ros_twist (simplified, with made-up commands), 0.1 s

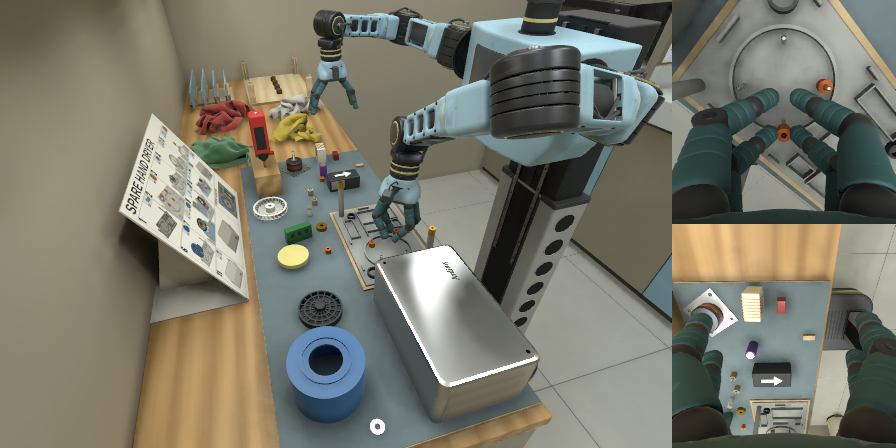R 372 -396 1043, -1 0 -100, -100 1 1, 112, tips 19 -66 131, 19 66 131, -19 66 131, -19 -66 131. L 372 88 921, 16 15 -98, 70 -72 0, 8, tips 19 12 131, 19 -12 131, -19 -12 131, -19 12 131. Base. Camera 655 659 1440, -20 -76 -62, -96 28 -3

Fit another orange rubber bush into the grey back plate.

right_twist: {linear: {x: 0.000, y: 0.000, z: 0.000}, angular: {x: 0.00, y: 0.00, z: 0.00}}
right_gripper: {position: 0.112}
right_thumb: {thumb_x: 0.000, thumb_y: 0.000, thumb_z: 0.000}
right_index: {index_x: 0.000, index_y: 0.000, index_z: 0.000}
right_middle: {middle_x: 0.000, middle_y: 0.000, middle_z: 0.000}
right_ring: {ring_x: 0.000, ring_y: 0.000, ring_z: 0.000}
left_twist: {linear: {x: 0.000, y: 0.001, z: -0.030}, angular: {x: 0.00, y: 0.00, z: 0.00}}
left_gripper: {position: 0.008}
left_thumb: {thumb_x: 0.000, thumb_y: 0.000, thumb_z: 0.000}
left_index: {index_x: 0.000, index_y: 0.000, index_z: 0.000}
left_middle: {middle_x: 0.000, middle_y: 0.000, middle_z: 0.000}
left_ring: {ring_x: 0.000, ring_y: 0.000, ring_z: 0.000}
cmd_vel: {linear: {x: 0.000, y: 0.000}, angular: {z: 0.00}}
